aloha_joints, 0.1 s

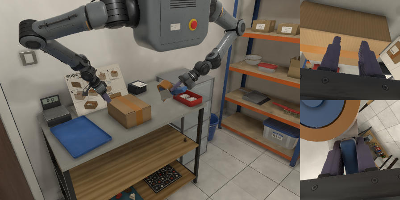R joints 15 71 -114 136 23 -8 -68, 67 -88 232, 21 79 -57, -46 -44 -77, 26. L joints 72 61 -119 113 -32 -6 44, 341 218 168, 3 -42 -91, 100 7 1, 34. Torso joints 669. Base. Camera -770 594 714, 76 -47 -44, -54 -84 -3
[1.265, 1.072, -2.071, 1.970, -0.554, -0.112, 0.768, 0.36, 0.253, 1.240, -1.994, 2.371, 0.409, -0.140, -1.193, 0.28, 0.669, 0.000, 0.000, 0.000]

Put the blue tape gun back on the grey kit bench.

[1.265, 1.069, -2.070, 1.971, -0.556, -0.117, 0.772, 0.30, 0.386, 1.364, -1.926, 2.363, 0.224, -0.088, -1.080, 0.00, 0.669, 0.000, 0.000, 0.000]
